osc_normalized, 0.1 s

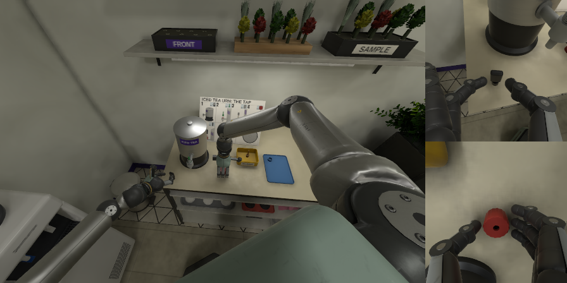R 539 -287 24, -1 -1 -100, -89 46 1, 47, tips 0 -33 145, 23 32 147, 0 32 147, -23 32 147. L 595 16 85, 57 -55 -61, -69 -72 1, 28, tips 0 23 145, 23 -96 135, 0 -22 146, -23 -102 130. Base. Head -25 47. Camera 128 -34 784, 62 -28 -73, -42 -91 0

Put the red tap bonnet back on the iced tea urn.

[0.000, 0.000, 0.000, 0.000, 0.000, 0.000, 0.27, 0.000, 0.016, 0.000, 0.000, -0.013, 0.000, 0.000, -0.013, 0.000, 0.000, -0.013, 0.000, 0.000, 0.000, 0.000, 0.000, 0.000, 0.000, 0.56, 0.000, 0.000, 0.000, 0.000, 0.000, 0.000, 0.000, 0.000, 0.000, 0.000, 0.000, 0.000, 0.000, 0.000, 0.000, 0.000, 0.000]
